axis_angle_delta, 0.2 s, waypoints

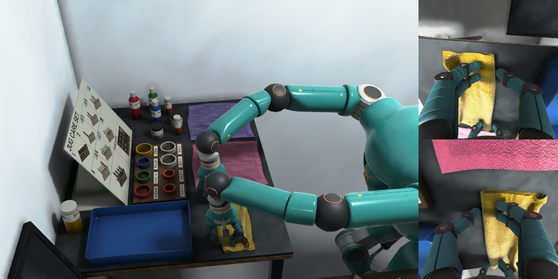R 654 -92 23, -9 2 -100, -99 7 9, 27, tips 0 -23 146, 12 21 146, -12 21 147. L 659 92 24, -8 0 -100, 99 -7 -8, 27, tips 0 22 145, 12 -21 147, -12 -21 147. Base. Camera 828 978 1110, -12 -78 -61, -99 17 -3

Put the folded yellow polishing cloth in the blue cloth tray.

right position: 0.0 0.0 -0.2; gripper: 2.7; thumb: 0.0 0.0 0.0; index: 0.0 0.0 0.0; middle: 0.0 0.0 0.0
left position: 0.0 0.0 -0.2; gripper: 2.7; thumb: 0.0 0.0 0.0; index: 0.0 0.0 0.0; middle: 0.0 0.0 0.0
base: 0.0 0.0 0.0
